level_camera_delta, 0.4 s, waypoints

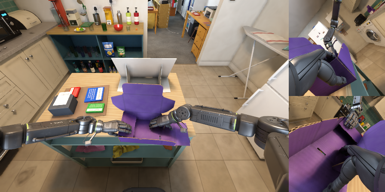R 98 628 319, -2 100 2, -100 -2 7, 81, tips 13 -23 96, 18 102 97, 4 102 98, -11 103 94, -24 98 78. L -117 589 270, 54 84 3, -84 54 -6, 65, tips 13 -10 105, 17 -85 105, 3 -89 105, -11 -91 102, -23 -75 91. Base. Head 0 47. Camera 1493, 0 73 68, 100 0 0

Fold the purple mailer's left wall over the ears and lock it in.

R501510498496500498500t502500500i500500500m502492504r500500500l500501498 L497511502499511510482t500486498i501508501m500503500r500500500l500495499 B500500500
